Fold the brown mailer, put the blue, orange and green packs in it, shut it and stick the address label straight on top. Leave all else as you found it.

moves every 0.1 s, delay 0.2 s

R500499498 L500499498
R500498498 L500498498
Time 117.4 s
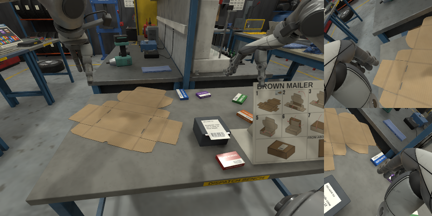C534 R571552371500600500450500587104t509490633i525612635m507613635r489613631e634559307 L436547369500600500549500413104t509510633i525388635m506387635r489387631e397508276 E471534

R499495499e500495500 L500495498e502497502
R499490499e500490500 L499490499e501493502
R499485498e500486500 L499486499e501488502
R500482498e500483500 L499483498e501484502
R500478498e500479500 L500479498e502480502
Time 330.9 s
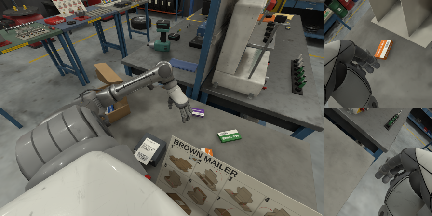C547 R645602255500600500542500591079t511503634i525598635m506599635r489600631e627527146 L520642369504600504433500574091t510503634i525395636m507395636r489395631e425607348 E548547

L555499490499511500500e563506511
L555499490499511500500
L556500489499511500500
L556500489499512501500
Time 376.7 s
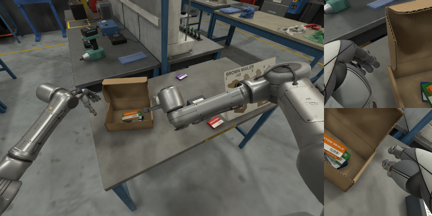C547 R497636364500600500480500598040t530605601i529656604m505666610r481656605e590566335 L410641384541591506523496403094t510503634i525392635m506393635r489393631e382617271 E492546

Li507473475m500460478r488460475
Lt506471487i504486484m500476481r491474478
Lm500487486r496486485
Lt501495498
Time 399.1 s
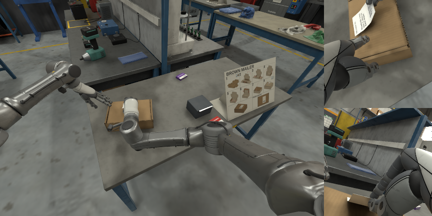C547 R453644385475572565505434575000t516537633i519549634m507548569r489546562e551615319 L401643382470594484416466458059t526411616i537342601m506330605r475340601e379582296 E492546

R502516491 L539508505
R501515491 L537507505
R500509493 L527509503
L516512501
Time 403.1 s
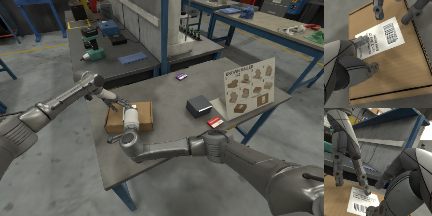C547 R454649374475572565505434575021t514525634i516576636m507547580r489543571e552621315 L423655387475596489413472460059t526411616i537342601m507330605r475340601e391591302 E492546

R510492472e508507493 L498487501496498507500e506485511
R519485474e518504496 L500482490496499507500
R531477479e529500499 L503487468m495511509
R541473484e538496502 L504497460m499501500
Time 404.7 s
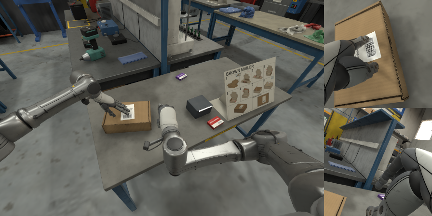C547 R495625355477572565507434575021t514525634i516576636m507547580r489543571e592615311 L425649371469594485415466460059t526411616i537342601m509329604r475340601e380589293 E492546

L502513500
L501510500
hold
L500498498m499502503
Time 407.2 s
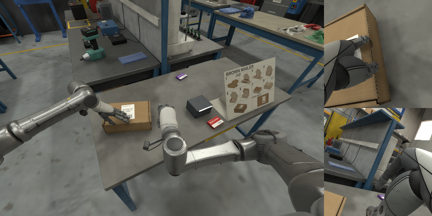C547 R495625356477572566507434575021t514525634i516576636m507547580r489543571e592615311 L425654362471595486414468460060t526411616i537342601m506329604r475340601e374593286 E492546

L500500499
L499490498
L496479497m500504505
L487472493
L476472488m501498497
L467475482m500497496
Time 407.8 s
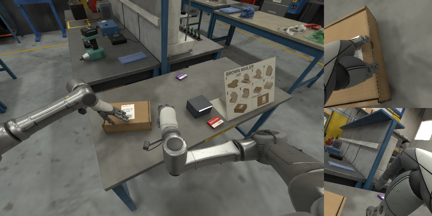C547 R495625355477572565507434575021t514525634i516576636m507547580r489543571e592615311 L425650361470594485415467460057t526411616i537342601m505333609r475340601e373591286 E492546

R500499498 L462476480m500497496
L460477480
L460477481
L460477480
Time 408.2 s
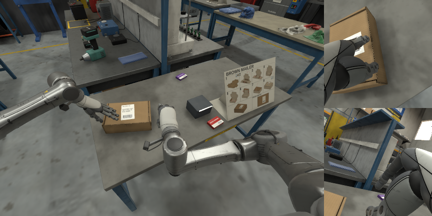C547 R496625355477572566507434575021t514525634i516576636m507547580r489543571e592615311 L413640355469594485415466460059t526411616i537342601m506331606r475340601e364584278 E492546

L463478481
L476485487
hold
hold
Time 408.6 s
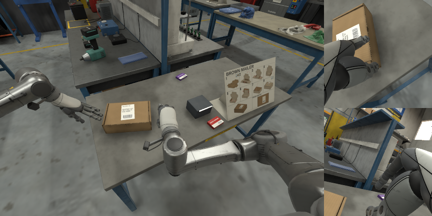C547 R496625355477572565507434575021t514525634i516576636m507547580r489543571e592615311 L397631348469594485415466460059t526411616i537342601m506331606r475340601e356576267 E492546

hold
hold
hold
L501498498
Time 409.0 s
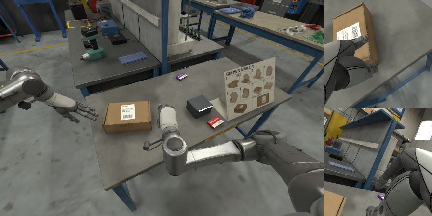C547 R496625355477572565507434575021t514525634i516576636m507547580r489543571e592615311 L394630347469594485415466460059t526411616i537342601m506331606r475340601e355574266 E492546

hold
hold
hold
hold
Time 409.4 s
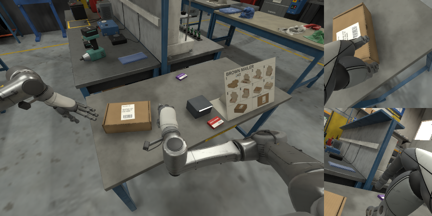C547 R496625355477572566507434575021t514525634i516576636m507547580r489543571e592615311 L394629346469594485415466460059t526411616i537342601m506331606r475340601e355574266 E492546

hold
hold
hold
hold
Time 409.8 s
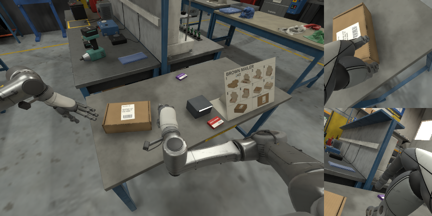C547 R496625355477572566507434575021t514525634i516576636m507547580r489543571e592615311 L394629346469594485415466460059t526411616i537342601m506331606r475340601e355574266 E492546

hold
hold
hold
hold
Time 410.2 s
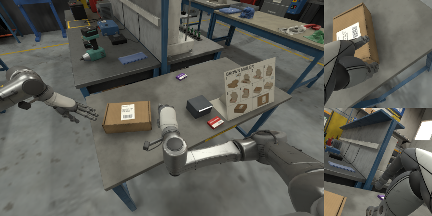C547 R496625355477572566507434575021t514525634i516576636m507547580r489543571e592615311 L394629346469594485415466460059t526411616i537342601m506331606r475340601e355574266 E492546

done
